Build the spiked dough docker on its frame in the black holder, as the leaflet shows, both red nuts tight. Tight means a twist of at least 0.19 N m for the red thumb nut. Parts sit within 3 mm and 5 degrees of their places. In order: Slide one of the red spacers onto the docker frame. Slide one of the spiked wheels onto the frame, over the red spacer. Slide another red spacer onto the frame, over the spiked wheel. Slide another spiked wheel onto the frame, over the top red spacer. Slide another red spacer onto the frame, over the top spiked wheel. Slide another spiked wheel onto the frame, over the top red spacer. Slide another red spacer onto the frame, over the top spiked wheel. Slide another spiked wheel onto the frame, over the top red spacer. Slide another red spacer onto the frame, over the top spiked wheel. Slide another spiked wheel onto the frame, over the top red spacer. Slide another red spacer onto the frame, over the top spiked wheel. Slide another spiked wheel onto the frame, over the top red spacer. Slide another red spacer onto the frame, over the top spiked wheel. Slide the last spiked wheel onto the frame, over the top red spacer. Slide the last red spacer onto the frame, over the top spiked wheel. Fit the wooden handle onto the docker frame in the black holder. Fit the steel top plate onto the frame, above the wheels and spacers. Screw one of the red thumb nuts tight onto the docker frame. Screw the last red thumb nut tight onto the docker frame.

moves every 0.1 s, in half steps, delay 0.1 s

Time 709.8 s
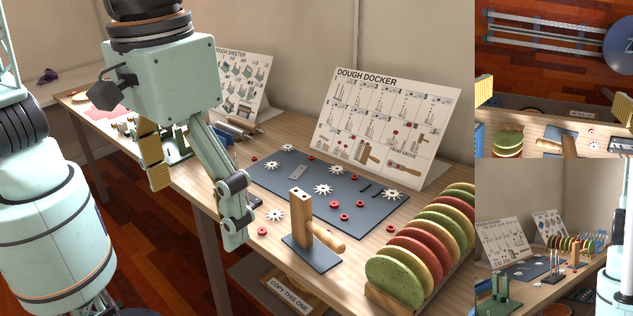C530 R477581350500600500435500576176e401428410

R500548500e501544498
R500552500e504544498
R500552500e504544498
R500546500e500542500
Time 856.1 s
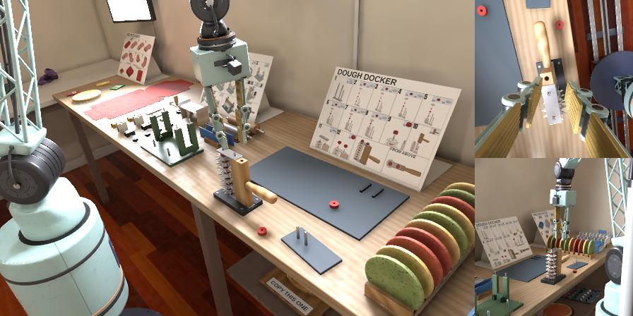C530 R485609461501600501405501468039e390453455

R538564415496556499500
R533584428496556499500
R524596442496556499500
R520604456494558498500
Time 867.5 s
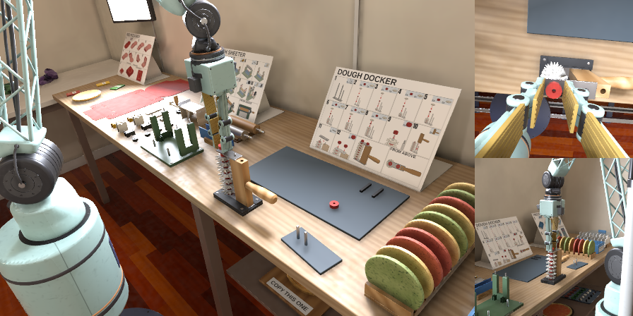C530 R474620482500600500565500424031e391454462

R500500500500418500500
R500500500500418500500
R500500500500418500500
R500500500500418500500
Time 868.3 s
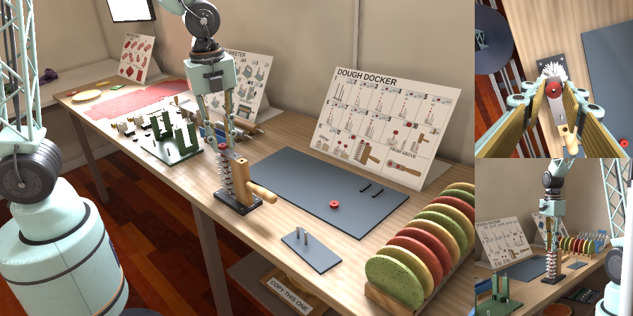C530 R474620482500600500593500538031e391454462

R500500500499418502500
R500500500500418500500
R498500499500418500500
R500500500500418500500
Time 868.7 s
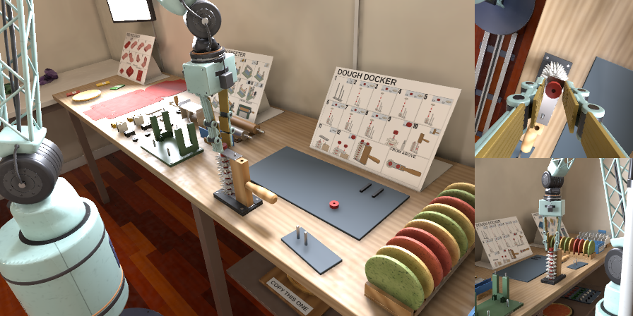C530 R474620482500600500554500584031e391454462

R500500500500418500500
R500500500500418500500
R500500500500418500500
R500500500500418500500
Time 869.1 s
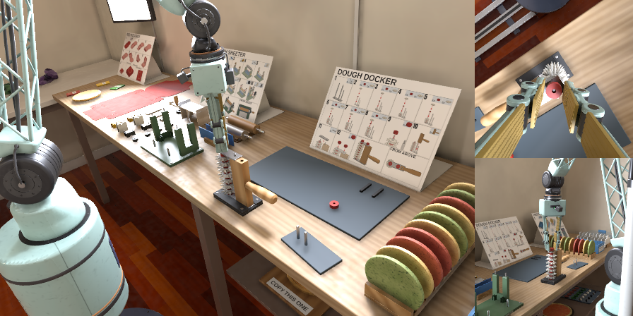C530 R474620482500600500494500600031e391454462

R500500500500418500500
R500500500500418500500
R500500500500418500500
R500500500500418500500
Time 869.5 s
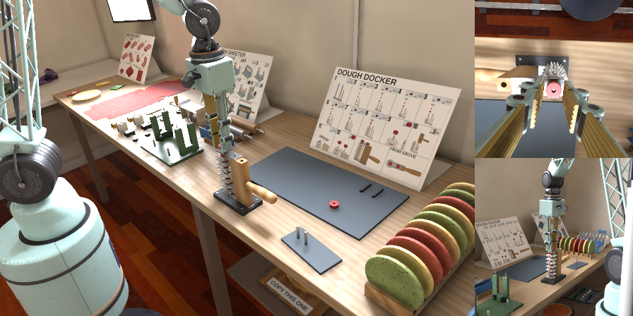C530 R474620482500600500438500578031e391454462

R500500500500418500500
R500500500500418500500
R500500500500418500500
R500500500500418500500
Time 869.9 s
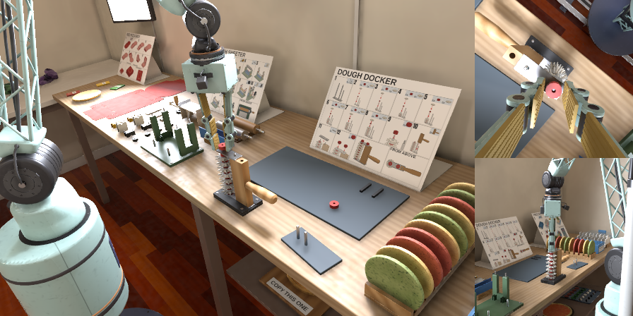C530 R474620482500600500404500527031e391454462

R500500500500418500500
R500500500500418500500
R500500500500418500500
R500500500500418500500
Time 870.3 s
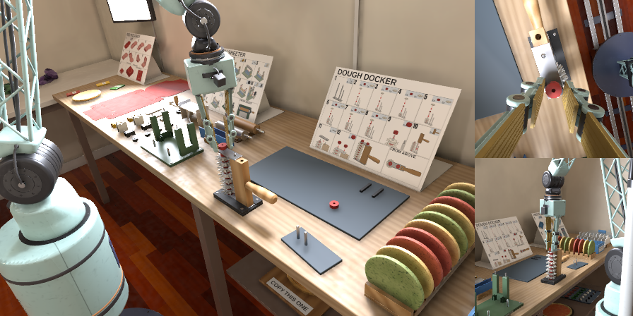C530 R474620482500600500406500466031e391454462

R500500500500424500482
R500500500500454500500
R500500500500484500500
hold
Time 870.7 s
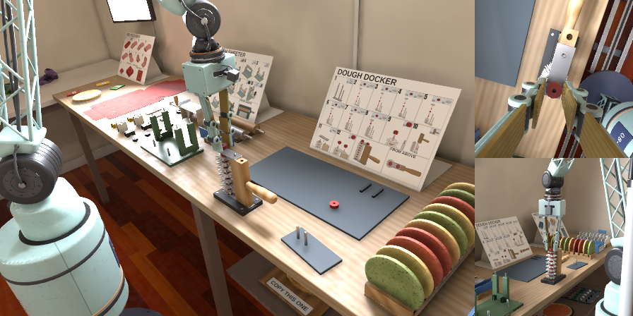C530 R474620482500600500435500424024e391454462

hold
hold
R500500500500516500500
R500500500500536500500
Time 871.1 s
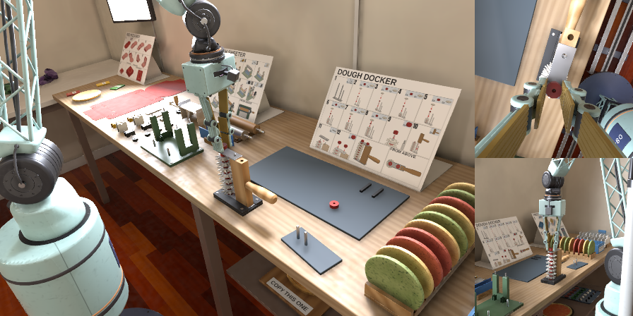C530 R474620482500600500434500425023e391454462

R500502500500556500500
R500502500500572500500
R500502500500580500500
R500500500500582500500
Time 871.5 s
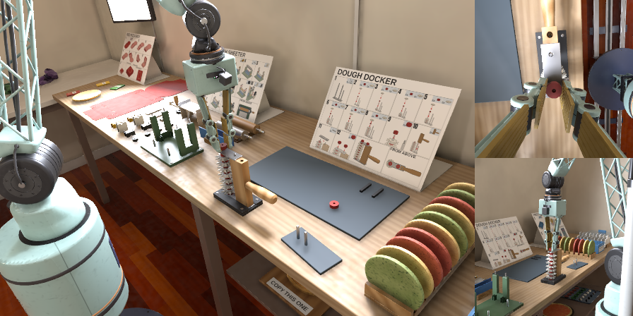C530 R474620482500600500408500461023e391454462

R500500500500582500500
R500500500500582500500
R500500500500580500500
R500500500500580500500
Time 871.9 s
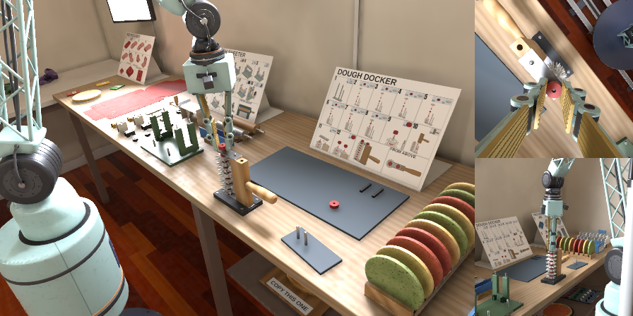C530 R474621482500600500402500521023e391454462

R500500500500580500500
R500500500500582500500
R500500500500580500500
R500500500500580500500
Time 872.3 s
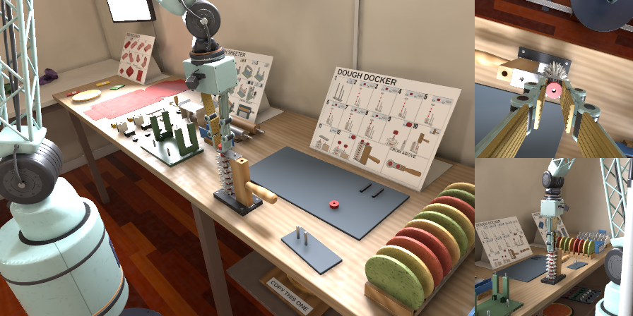C530 R474621482500600500432500573023e391454462

R500500500500582500500
R500500500500582500500
R500500500500580500500
R500500500500580500500
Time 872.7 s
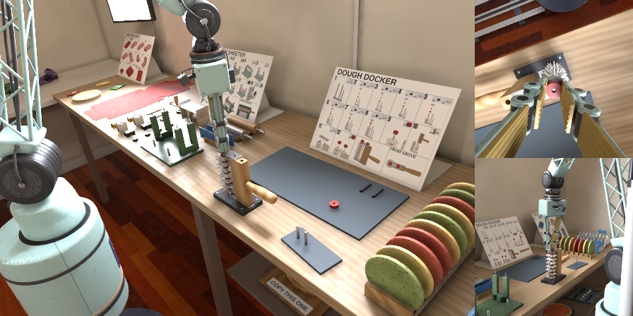C530 R474621482500600500486500599023e391454462

R500500500500582500500
R500500500500582500500
R500500500500580500500
R500500500500580500500
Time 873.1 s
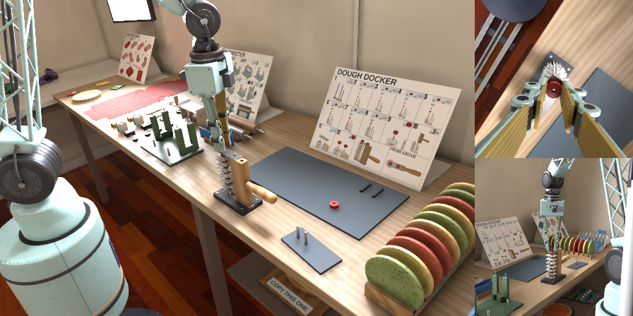C530 R474621482500600500545500589023e391454462

R500500500500580500500
R500500500500580500500
R499500502500582500500
R499500502500582500500
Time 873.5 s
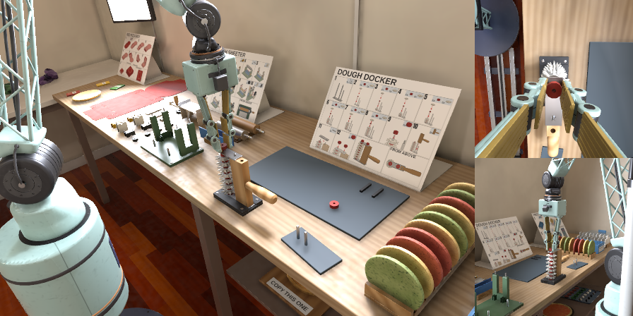C530 R474621482500600500588500548023e391454462

R500500500500580500500
R500500500500580500500
R500500500500582500500
R500500500500580500500
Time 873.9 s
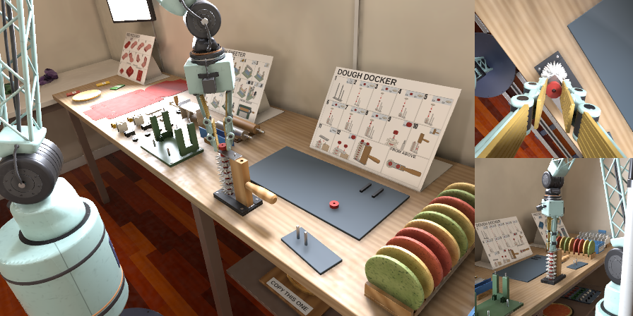C530 R474621482500600500599500488023e391454462

R500500500500580500500
R500500500500580500500
R500500500500580500500
R500500500500578500500
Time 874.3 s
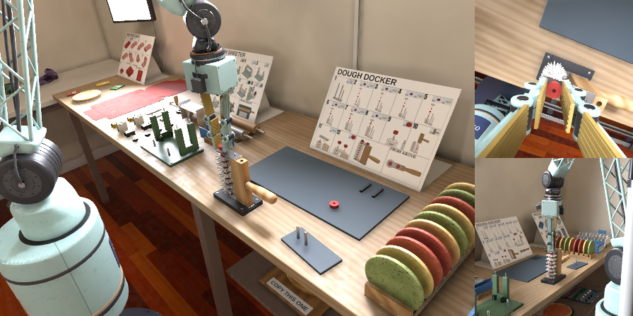C530 R474621482500600500575500434023e392454462

R500500500500558500500
R500500500500534500510
R500500500500514500508
hold
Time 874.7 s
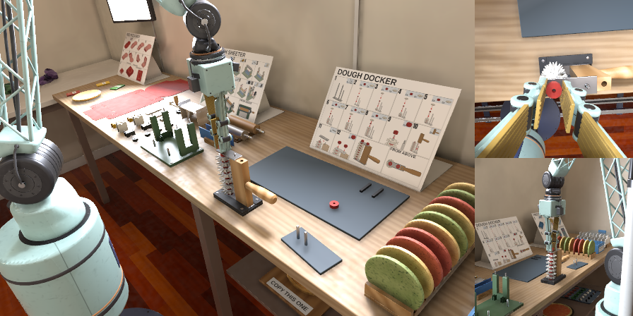C530 R474621482500600500546500411028e391454462

hold
hold
hold
R500500500500484500500
R499500502500464500500
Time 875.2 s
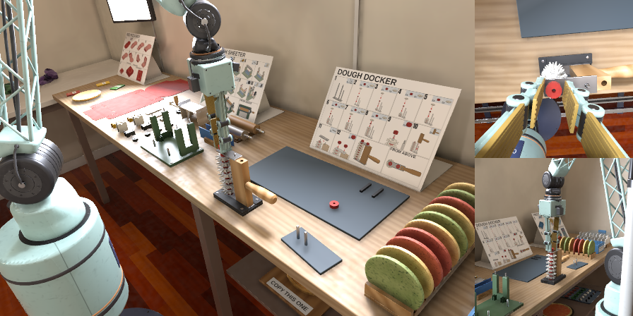C530 R474621482500600500547500412031e391454462

R499500502500444500500
R500500500500430500500
R500500500500422500500
R500500500500420500500
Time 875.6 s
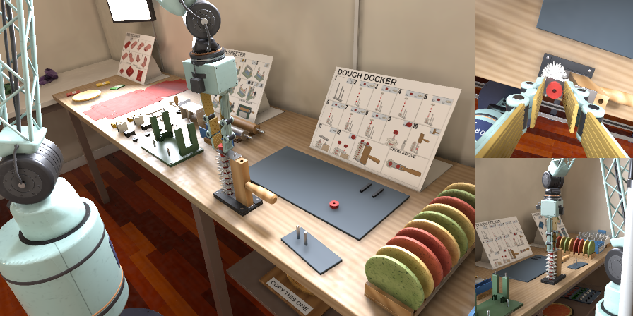C530 R474621482500600500580500441031e391454462

R500500500500422500500
R500500500500420500500
R500500500500420500500
R500500500500422500500
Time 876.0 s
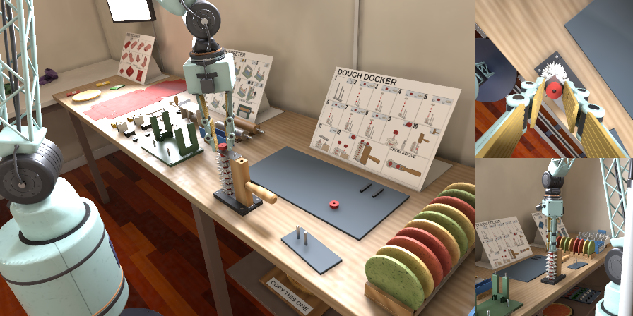C530 R474621482500600500600500497031e391454462

R500500500500422500500
R500500500500420500500
R500500500500420500500
R500500500500420500500
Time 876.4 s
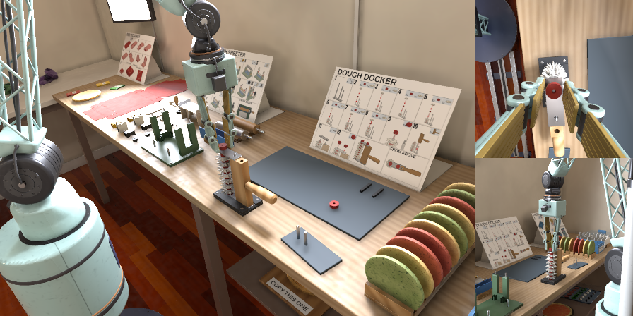C530 R474621482500600500585500553031e391454462

R500500500500422500500
R500500500500422500500
R501500498500422500500
R500500500500422500500
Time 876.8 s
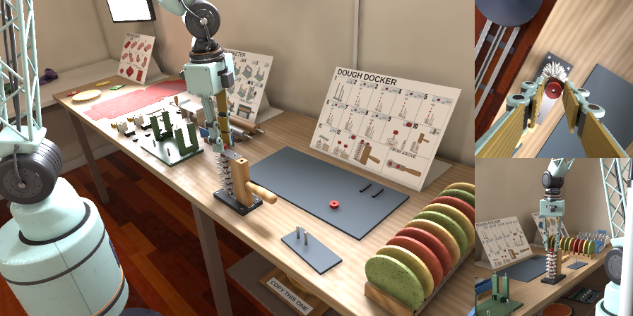C530 R474621482500600500540500592031e391454462

R500500500500422500500
R500500500500420500500
R500500500500420500500
R500500500500422500500
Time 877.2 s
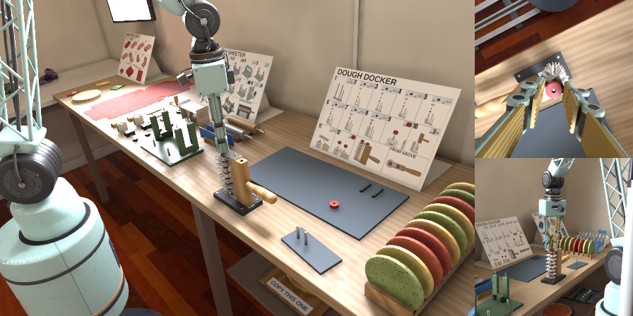C530 R474621482500600500481500598031e391454462

R500500500500422500500
R500500500500422500500
R500500500500420500500
R500500500500420500500
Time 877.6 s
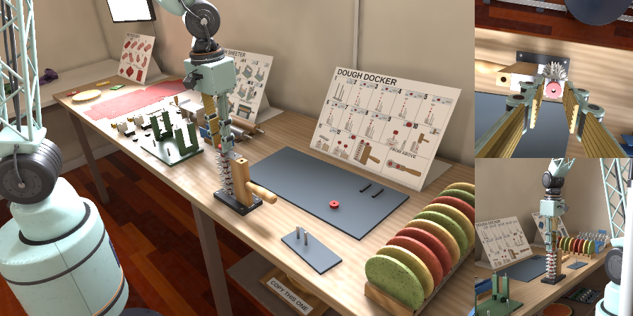C530 R474621482500600500430500571031e391454462

R500500500500420500500
R500500500500422500500
R500500500500422500500
R500500500500420500500
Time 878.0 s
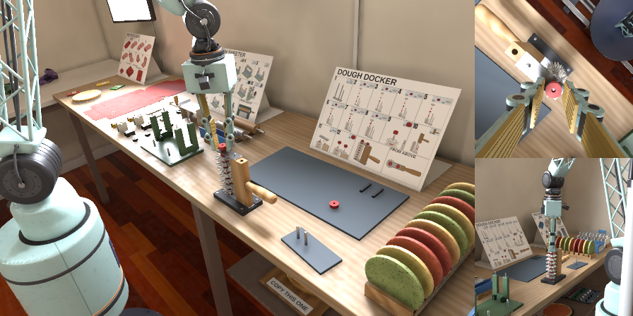C530 R474621482500600500402500519031e391454462

R500500500500420500500
R500500500500422500500
R500500500500422500500
R500500500500420500500
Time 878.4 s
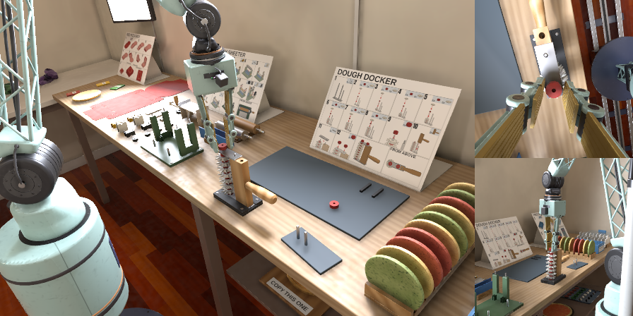C530 R474621482500600500408500461031e391454462

R500500500500422500500
R500500500500422500500
R500500500500422500500
R500500500500426500482
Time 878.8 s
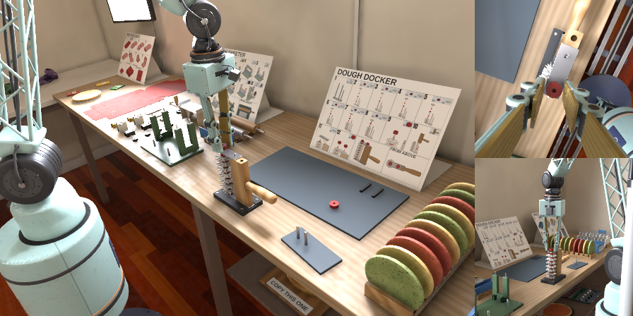C530 R474621482500600500446500416031e391454462

R500500500500454500500
R500500500500484500500
hold
hold
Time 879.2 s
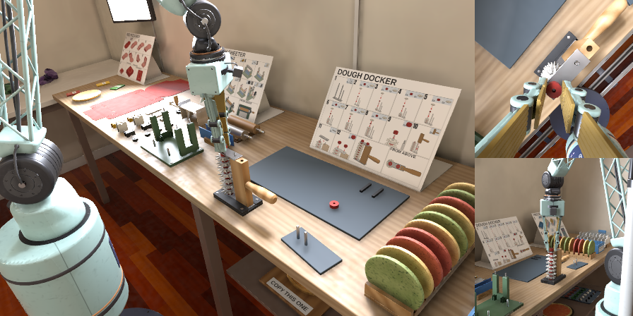C530 R474621482500600500472500404023e391454462

hold
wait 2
R500500500500516500500
R500502500500536500500
R500502500500558500500
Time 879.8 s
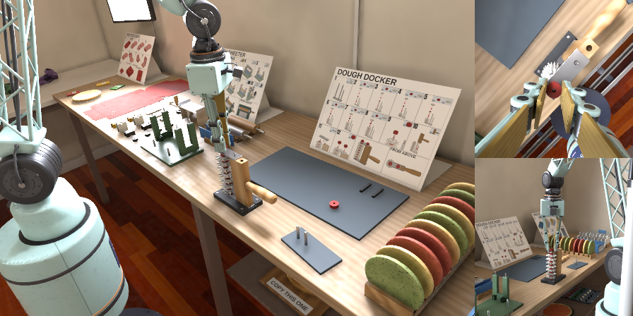C530 R474621482500600500467500405023e391454462

R500502500500574500500
R500502500500580500500
R500502500500582500500
R500502500500584500500
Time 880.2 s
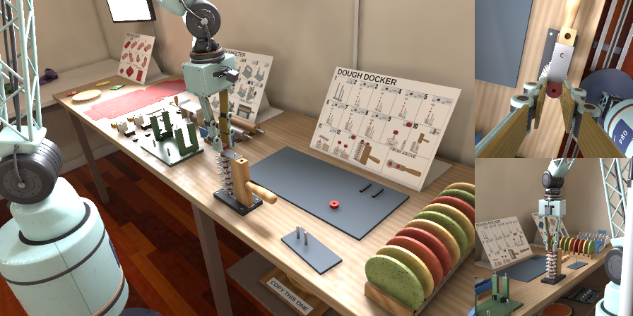C530 R474621482500600500426500433023e391454462

R500502500500582500500
R500502500500582500500
R500502500500582500500
R500502500500582500500
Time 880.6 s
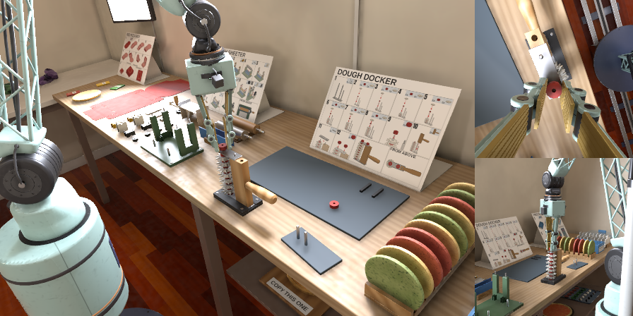C530 R474621482500600500401500489023e391454462

R500502500500582500500
R500502500499582502500
R500502500500584500500
R500502500500582500500
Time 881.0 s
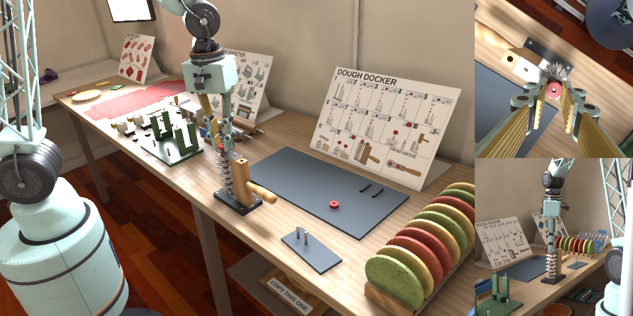C530 R474621482500600500413500549023e391454462

R498502499500582500500
R500500500499582502500
R500500500500582500500
R499500502500582500500
